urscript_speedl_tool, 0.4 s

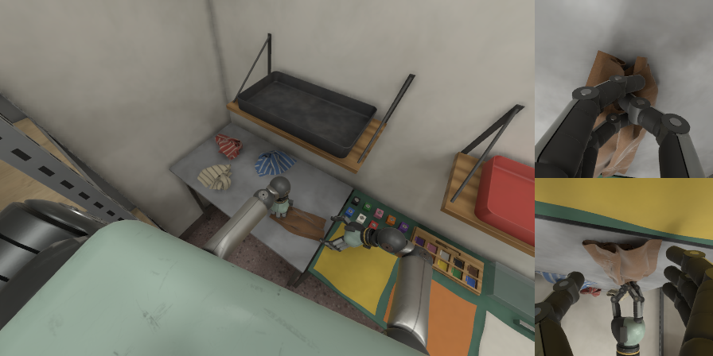R 261 783 289, -56 72 40, -43 16 -89, 89, tips 0 -55 145, 23 53 147, 0 53 147, -23 53 147. L 58 811 391, 6 100 8, 25 -9 96, 0, tips 0 3 142, 23 12 141, 0 -13 149, -23 9 141. Base. Head 23 54. Camera 842, 0 81 58, 100 0 0

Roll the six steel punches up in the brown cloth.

speedl(in_tool([0.003, 0.001, -0.002, 0.01, -0.08, 0.02]), a=5) # right
rq_move(73) # right
set_thumb([0.000, 0.000, 0.000]) # right
set_index([0.000, 0.000, 0.000]) # right
set_middle([0.000, 0.000, 0.000]) # right
set_ring([0.000, 0.000, 0.000]) # right
speedl(in_tool([-0.001, 0.000, 0.000, 0.00, 0.00, 0.00]), a=5) # left
rq_move(255) # left
set_thumb([0.000, 0.000, 0.000]) # left
set_index([0.000, 0.000, 0.000]) # left
set_middle([0.000, 0.000, 0.000]) # left
set_ring([0.000, 0.000, 0.000]) # left
set_base([0.000, 0.000, 0.000])
set_head([0.00, 0.00])
